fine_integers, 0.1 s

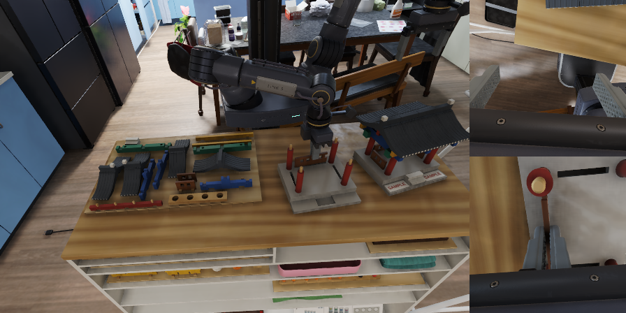R 491 16 75, 1 4 -100, 100 0 1, 5. L 340 372 287, 0 0 -100, 0 -100 0, 110. Base. Camera 1066 -274 650, -73 5 -68, 14 99 -8
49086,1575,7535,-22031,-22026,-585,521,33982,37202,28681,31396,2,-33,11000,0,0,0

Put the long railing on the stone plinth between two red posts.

49085,1540,7209,-22034,-22033,-579,0,33984,37220,28674,31405,1,-30,11000,2,-6,1
